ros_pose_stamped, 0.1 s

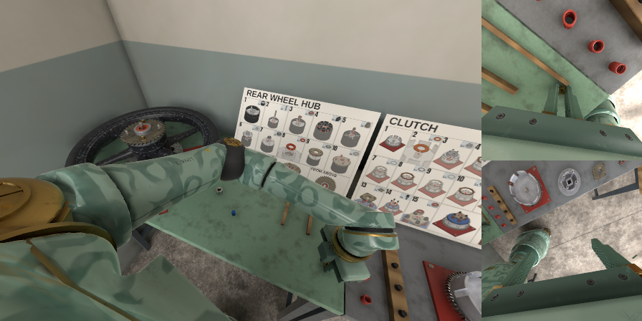R 313 -477 341, 1 1 -100, 1 -100 -1, 110. L 393 -55 14, 0 0 -100, -79 -61 0, 13. Base. Head 35 45. Camera 151 46 531, 58 41 -71, 57 -82 0
right_pose: {position: {x: 0.3134, y: -0.4770, z: 0.3410}, orientation: {x: -1.000, y: -0.003, z: -0.005, w: 0.003}}
right_gripper: {position: 0.1100}
left_pose: {position: {x: 0.3931, y: -0.0549, z: 0.0141}, orientation: {x: -0.897, y: 0.443, z: 0.001, w: 0.000}}
left_gripper: {position: 0.0132}
base: {forward: 0.0000, left: 0.0000, turn_left: 0.000}
head: {pan: 0.610, tilt: 0.785}

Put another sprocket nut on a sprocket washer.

left_pose: {position: {x: 0.3935, y: -0.0551, z: 0.0207}, orientation: {x: -0.897, y: 0.443, z: 0.002, w: 0.000}}
left_gripper: {position: 0.0073}
head: {pan: 0.607, tilt: 0.786}
